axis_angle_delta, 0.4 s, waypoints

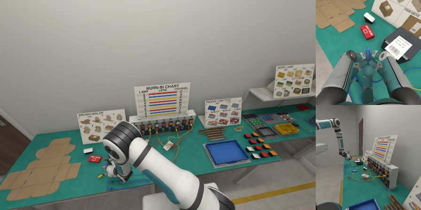R 446 468 116, 51 59 -62, 11 -76 -64, 14, tips 0 -17 147, 16 -5 147, 6 5 143, 12 -17 93, -8 -5 143. Base. Camera 25 177 1009, 76 -12 -64, -16 -99 0

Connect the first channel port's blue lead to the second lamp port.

position: 3.8 -13.8 2.6; rotation: -0.01 0.02 -1.00 25.6; gripper: 1.3; thumb: 0.0 0.0 0.0; index: 0.1 0.0 0.0; middle: -1.0 -0.9 -0.8; ring: 0.1 -0.1 0.0; little: 1.1 0.7 -0.8
base: 0.0 0.0 0.0
